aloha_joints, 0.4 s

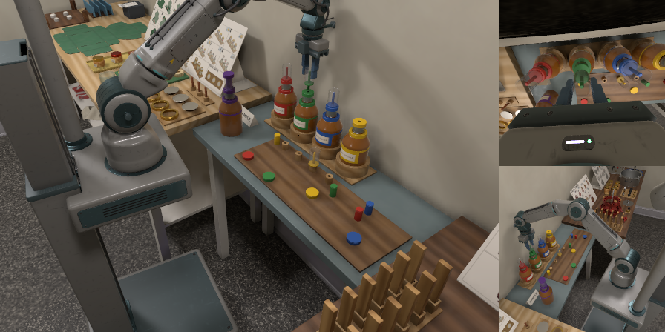R joints 1 46 21 70 -16 66 12, 680 110 259, 1 0 -100, 14 -99 0, 33. Torso joints 553. Base. Camera -25 -903 816, 34 72 -61, 90 -44 -2
[0.025, 0.808, 0.363, 1.225, -0.286, 1.152, 0.213, 0.30, 0.553, 0.000, 0.000, 0.000]

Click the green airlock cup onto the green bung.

[0.025, 0.812, 0.361, 1.231, -0.287, 1.141, 0.214, 0.21, 0.553, 0.000, 0.000, 0.000]
